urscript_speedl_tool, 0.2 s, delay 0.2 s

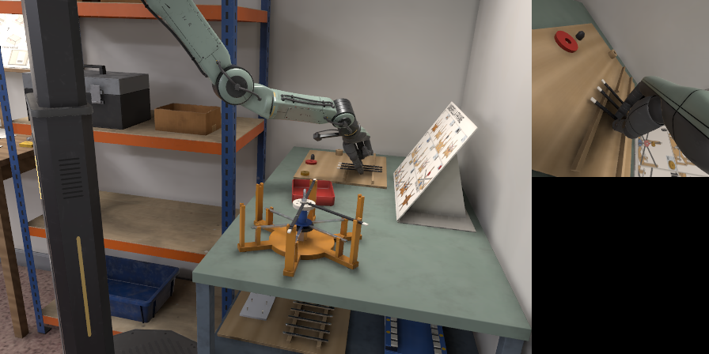R 334 439 1423, 36 93 1, 31 -12 94, 0, tips 19 46 148, 22 66 150, 8 52 84, -13 49 74. Base. Camera 470, 1 32 95, 100 -3 0

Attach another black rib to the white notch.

speedl(in_tool([-0.010, 0.003, -0.027, 0.00, 0.00, 0.00]), a=5)
rq_move(255)
set_thumb([0.000, 0.000, 0.000])
set_index([0.000, 0.000, 0.000])
set_middle([0.000, 0.000, -0.007])
set_ring([0.000, 0.005, -0.005])
set_base([0.000, 0.000, 0.00])
